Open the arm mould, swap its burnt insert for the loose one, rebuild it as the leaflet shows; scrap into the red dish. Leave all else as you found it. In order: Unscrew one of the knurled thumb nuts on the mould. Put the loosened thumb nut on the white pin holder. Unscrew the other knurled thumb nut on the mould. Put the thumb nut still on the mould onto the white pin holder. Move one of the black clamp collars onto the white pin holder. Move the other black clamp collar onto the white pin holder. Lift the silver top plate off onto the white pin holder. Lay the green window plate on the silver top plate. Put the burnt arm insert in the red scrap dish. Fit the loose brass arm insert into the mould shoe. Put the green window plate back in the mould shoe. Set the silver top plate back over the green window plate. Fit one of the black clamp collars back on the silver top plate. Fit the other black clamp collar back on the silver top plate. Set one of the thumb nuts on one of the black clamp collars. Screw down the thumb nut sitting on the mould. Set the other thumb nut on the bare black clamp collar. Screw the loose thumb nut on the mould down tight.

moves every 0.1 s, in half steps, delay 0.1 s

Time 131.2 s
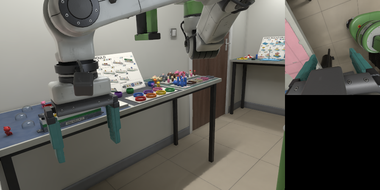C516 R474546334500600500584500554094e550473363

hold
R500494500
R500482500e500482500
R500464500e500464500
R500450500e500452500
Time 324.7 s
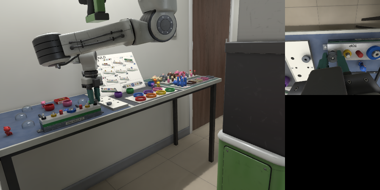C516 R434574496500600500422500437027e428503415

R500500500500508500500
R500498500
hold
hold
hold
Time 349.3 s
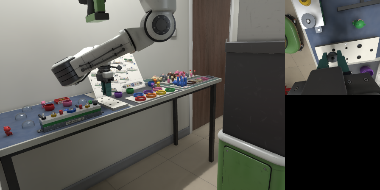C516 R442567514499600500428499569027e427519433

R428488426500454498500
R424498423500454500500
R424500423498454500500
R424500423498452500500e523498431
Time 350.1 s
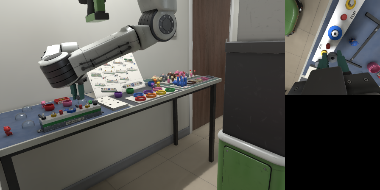C516 R411566482500600500400500508027e437518404

R424498423500454500500e519496463
R424498423500454502500e516492468
R426498424498454502500
R428498426500456500500
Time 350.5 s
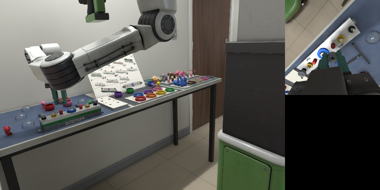C516 R397565467500600500402500478027e440517397

R436500436500460500500
R459510458500474502500
R483520483498488502500
R497516495e503500496
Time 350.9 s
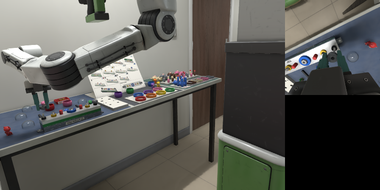C516 R386567456500600500410500456027e442518396

R500506500500500500500
hold
hold
R500502502
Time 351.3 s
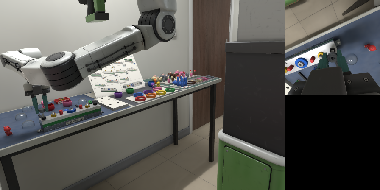C516 R386568456500600500411500455027e442517395

R500506502
R500512502
R500516500
R502518500
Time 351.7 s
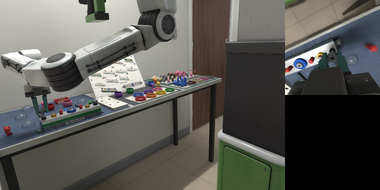C516 R386570456500600500411500455027e442518396

R500522500
hold
hold
R500502502
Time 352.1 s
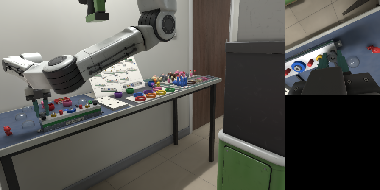C516 R386573456500600500411500455027e442520396

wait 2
R500502502500550500500
R500502502500600500500e495480495
R500502502500622500500
R500502502500624500500e495476495
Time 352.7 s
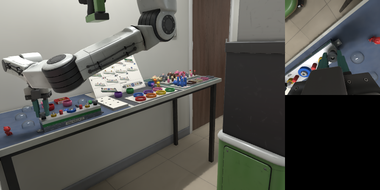C516 R386573456500600500400500498027e442517395

R500502502500626500500
R500502502500626500500e494478497
R500502502500626500500
R500502502500624500500e494478497
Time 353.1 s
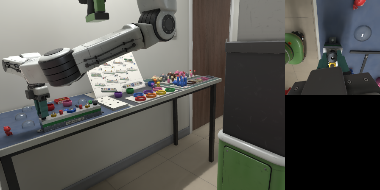C516 R386573456500600500437500577027e441512394

R500502502500624500500
R500502502500626500500
R500500502500626500500e496482499
R500500502500626500500
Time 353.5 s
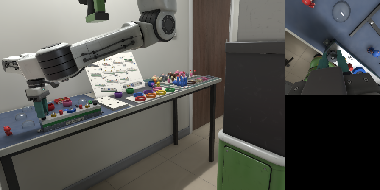C516 R386573456500600500521500598027e440509394

R500500502500626500500e496482499
R500500502500626500500
R500500502500624500500e496484501
R500500502500624500500
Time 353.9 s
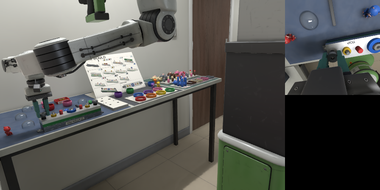C516 R386573456500600500590500544027e439506393

R500500502500626500500
R500500502500626500500e496486501
R500500502500626500500
R500500500500624500500
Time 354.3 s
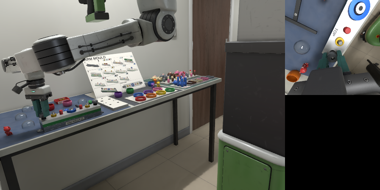C516 R386573456500600500590500457027e439503394

R500500500500624500500e498488500
R500500500500624500500
R500500500500624500500e498486500
R500500500500616500510
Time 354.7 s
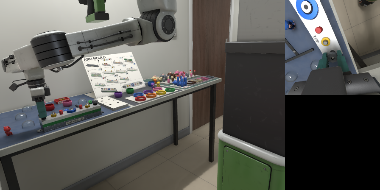C516 R386573456500600500523500403027e438501394

R500500500500574500509
R500500500500528500500
hold
hold
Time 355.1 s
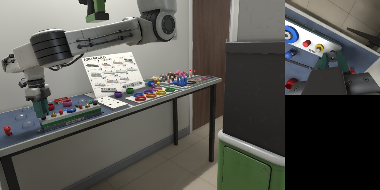C516 R386573456500600500479500402036e438501394

hold
hold
hold
R502498500500452500500
R502498500500402500500e502504498
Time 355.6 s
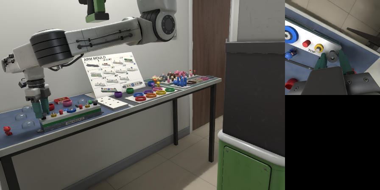C516 R386573456500600500491500400036e438501394

R500500500500378500500
R500500500500376500500e502506498
R500500500500376500500
R500498500500376500500e502506498
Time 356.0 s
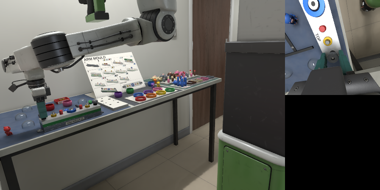C516 R386573456500600500572500430036e439503393

R500500500500376500500
R500500500498376500500
R502500500498376500500e502510500
R500498500500376500500
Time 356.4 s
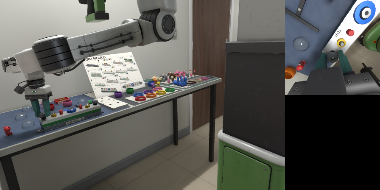C516 R386573456500600500599500513036e439505394

R500498498500376500500e502508498
R500500500500376500500
R500500500500376500500
R500500500500376500500e504514501
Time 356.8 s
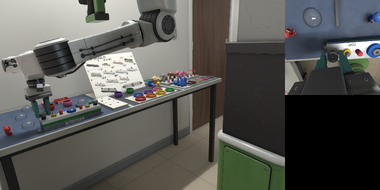C516 R386573456500600500551500586036e440508394

R500498500500376500500
R502498500500378500500e502512502
R502500500500378500500
R500498500500376500500e504516503
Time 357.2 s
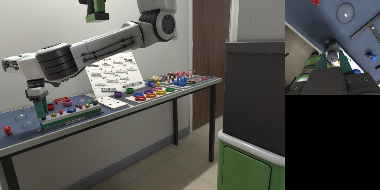C516 R386573456500600500465500594036e441511394

R500500500500376500500
R500500500500376500500e504518503
R500500500500376500500
R500498500500376500500e506520503
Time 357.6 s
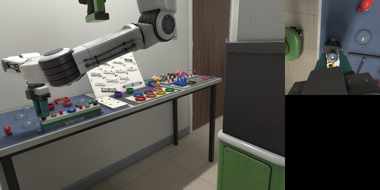C516 R386573456500600500405500531036e442515395

R500498500500376500500
R502500500500384500464e505520505
R502500500500426500500
hold
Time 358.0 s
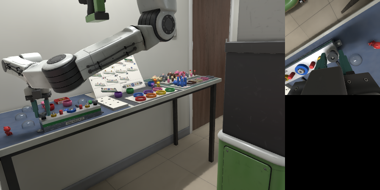C516 R386573456500600500411500455035e443519396

R500500500500496500500
R500500500
hold
R500500500500508500500
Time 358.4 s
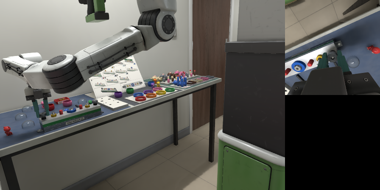C516 R386573456500600500411500455028e443519396

R500500500500550500500
R500500500500596500500e495480495
R500500500500620500500
R500500500500624500500e495476495
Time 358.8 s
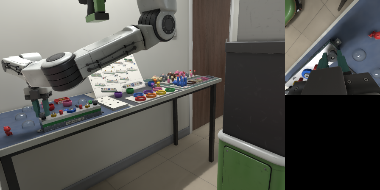C516 R386573456500600500401500510028e442516395

R500500500500624500500
R500500500500624500500e494478497
R500500500500622500500
R500500500500622500500e494480499
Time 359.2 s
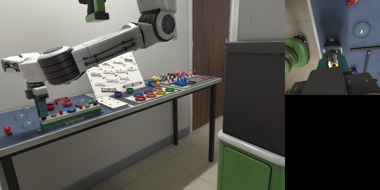C516 R386573456500600500446500584028e441512394

R500500500500624500500
R500500500500624500500e496480497
R500500500500624500500
R500500500500624500500
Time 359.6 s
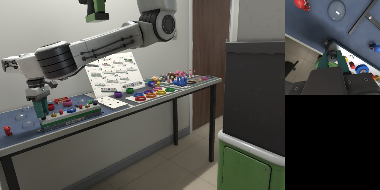C516 R386573456500600500532500595027e440508394

R500500500500624500500e499482496
R500500500500624500500
R500500500500624500500
R500500500500624500500e498490500
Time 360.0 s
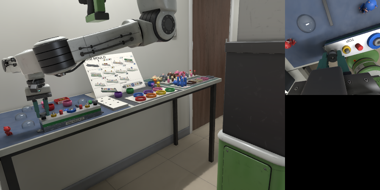C516 R386573456500600499597500523027e439506394

R500500500500624500500
R500500500500624500500e498484498
R500500500500624500500
R500500500500624500500
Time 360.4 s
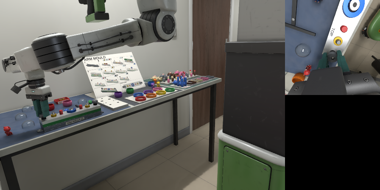C516 R386573456500600500585500447027e439503393

R500500500500624500500e498490500
R500500500500624500500
R500500500500624500500e498492502
R500500500500616500510
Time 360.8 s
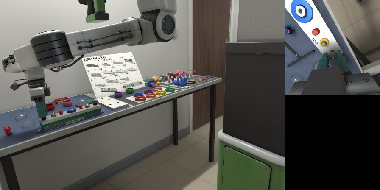C516 R386573456500600500501500400027e439501393

R500500500500574500509
R500500500500528500500
hold
hold
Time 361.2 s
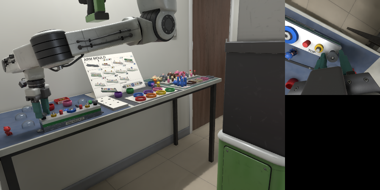C516 R386574456500600500479500402036e439501393

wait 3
R500500500500450500500e500494498
R500500500500400500500
R500498500500378500500
R502498500500378500500e502510500
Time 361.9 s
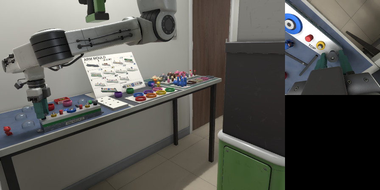C516 R386574456500600500524500403036e439502393

R502500500500376500500
R500500500500376500500e500506502
R500500500500376500500
R500498500500376500500
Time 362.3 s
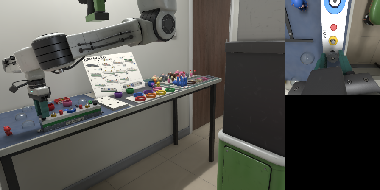C516 R386574456500600500595500469036e439504394

R500498500502376500500e502512500
R500500498500376500500
R500500500500376500500e502508500
R500500500500378500500
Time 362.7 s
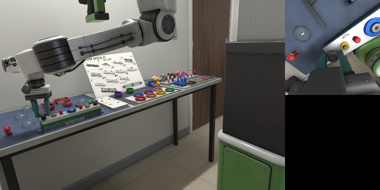C516 R386573456500600500589500545036e440506393

R500498500500378500500e502514502
R500500500500376500500
R500500500500376500500e502512502
R502500500500376500500
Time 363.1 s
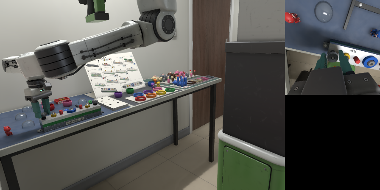C516 R386574456500600500520500598036e440509394

R502498500500376500500e504514501
R500500500500376500500
R500498500500376500500e504514501
R502500500500376500500
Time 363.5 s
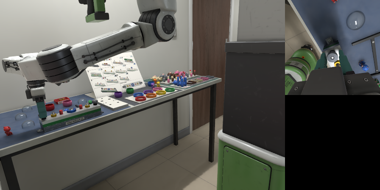C516 R386574456500600500428500569036e441513394

R500498500500376500500
R500500500500376500500e506522503
R500500500500378500500
R500500500500386500464e505520505
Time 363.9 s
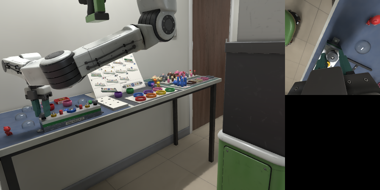C516 R386573456500600500400500497036e442518395

R500500500500426500500
hold
R500500500500494500500
R500498500
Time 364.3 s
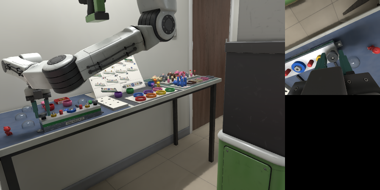C516 R386574456501600500411500455033e442519396

hold
R500498500500510502500
R500498500500552502500
R500498500500596500500e495478495
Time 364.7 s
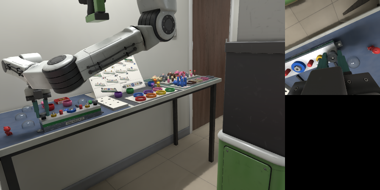C516 R386574456500600500408500461028e442519396

R500498500500618500500
R500498500500622500500e495474493
R500498500500624500500
R500498500500624500500e495476495
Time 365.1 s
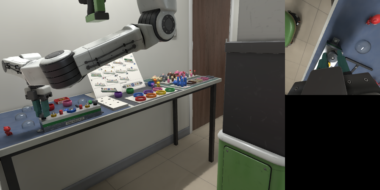C516 R386574456500600500415500552028e441514394

R500498500500624500500
R500498500500624500500
R500498500500624500500e496480497
R500498500500624500500
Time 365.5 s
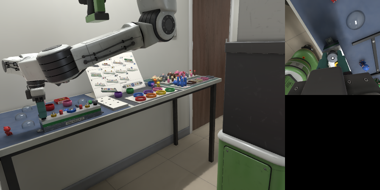C516 R386574456500600500477500597028e440510394

R500498500500624500500e496480497
R500498500500624500500
R500498500500624500500
R500498500500624500500e496482499
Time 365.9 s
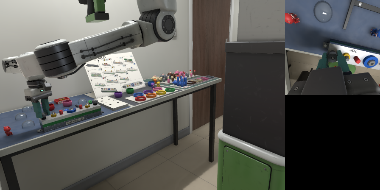C516 R386574456500600500562500578028e440507394

R500498500500624500500
R500498500500624500500
R500498500500624500500e498488500
R500498500500624500500
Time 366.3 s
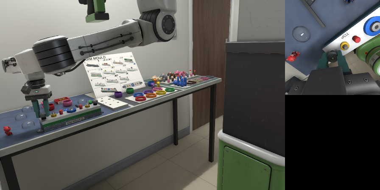C516 R386574456500600500599500489028e439504393

R500498500500624500500e496484501
R500498500500624500500
R500498500500624500500
R500498500500624500500e498492502
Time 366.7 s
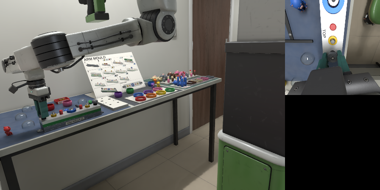C516 R386574456500600500562500422028e439502393

R500498500500624500500
R500498500500614500510e498486500
R500498500500574500508
hold
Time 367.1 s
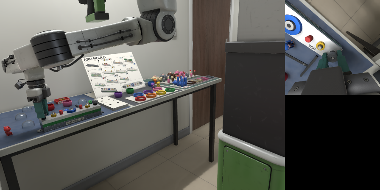C516 R386574456500600500484500401028e438500394

hold
R500500500500500500500
hold
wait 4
R502500500500450500500
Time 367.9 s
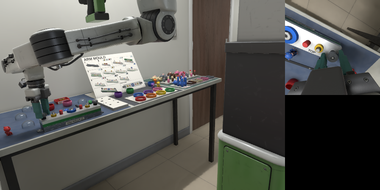C516 R386574456500600500482500402036e438500394

R502500500500400500500
R500500500500378500500e502506498
R500500500500376500500
R500498500500376500500
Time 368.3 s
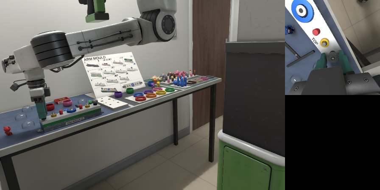C516 R386574456500600500555500416036e439502393

R500500500500376500500e502506498
R500498498498376500500
R500498500498376500500
R500500500500376500500e502512500
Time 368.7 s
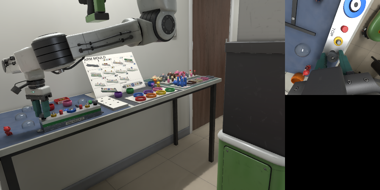C516 R386574456500600500600500502036e439504394

R500500500500376500500
R500498500500376500500e502510500
R502500500500378500500
R502500500500378500500e504512499
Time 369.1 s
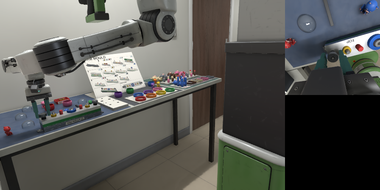C516 R386574456500600500561500579036e440507394

R500500500500376500500
R500498500500376500500e504512499
R500500500500376500500
R500498500500376500500e504514501
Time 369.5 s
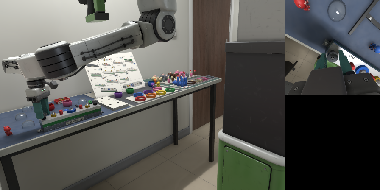C516 R386574456500600500487500599036e440510394

R500500500500376500500
R500500500500376500500e504514501
R500500500500376500500
R500498500500376500500
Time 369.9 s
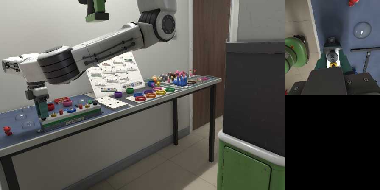C516 R386574456500600500414500551036e441513394

R502500500500376500500e506522503
R502500500500376500500
R500500498500386500464e506518503
R500500500500428500500
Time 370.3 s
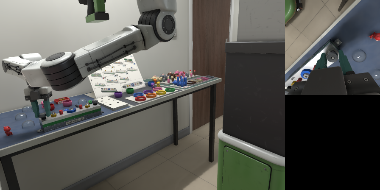C516 R386574456500600500408500460036e442518395

R500498500500472500500
hold
hold
R500500500500500500500
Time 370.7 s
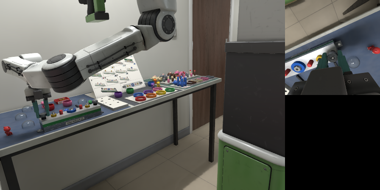C516 R386574456500600500411500455029e442519395

R500500500500508500500
R500500500500550500500
R500500500500596500500e494482497
R500500500500618500500
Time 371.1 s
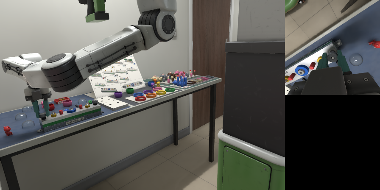C516 R386574456500600500400500499029e442517395

R500500500500622500500e495476495
R500500500500624500500
R500500500500624500500e494478497
R500500500500624500500
